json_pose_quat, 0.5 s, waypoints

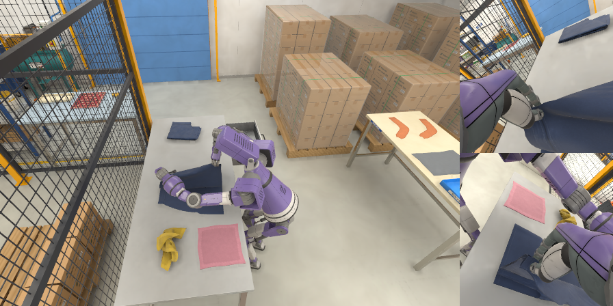R 358 -75 1044, 5 -11 -99, -14 98 -11, 0, tips 16 46 122, 19 61 125, 4 58 124, -12 55 122. L 728 86 929, 7 -17 -98, -80 58 -16, 0, tips 18 -46 122, 21 -60 125, 4 -56 124, -12 -52 122. Base. Camera -104 1054 2262, 23 -70 -68, -95 -32 1
{"right": {"position": [0.358, -0.075, 1.044], "rotation": [0.020, -0.072, 0.996, -0.055], "gripper": 0.000, "thumb": [0.016, 0.046, 0.122], "index": [0.019, 0.061, 0.125], "middle": [0.004, 0.058, 0.124], "ring": [-0.012, 0.055, 0.122]}, "left": {"position": [0.728, 0.086, 0.929], "rotation": [0.009, 0.446, -0.890, 0.094], "gripper": 0.000, "thumb": [0.018, -0.046, 0.122], "index": [0.021, -0.060, 0.125], "middle": [0.004, -0.056, 0.124], "ring": [-0.012, -0.052, 0.122]}, "base": [0.000, 0.000, 0.000]}

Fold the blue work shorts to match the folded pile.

{"right": {"position": [0.366, -0.092, 1.071], "rotation": [0.009, -0.073, 0.997, -0.014], "thumb": [0.019, 0.068, 0.110], "index": [0.020, 0.043, 0.118], "middle": [0.004, 0.052, 0.121]}, "left": {"position": [0.740, 0.060, 0.957], "rotation": [0.003, 0.450, -0.891, 0.057], "thumb": [0.019, -0.068, 0.110], "index": [0.020, -0.041, 0.117], "middle": [0.004, -0.049, 0.121], "ring": [-0.012, -0.053, 0.122]}}
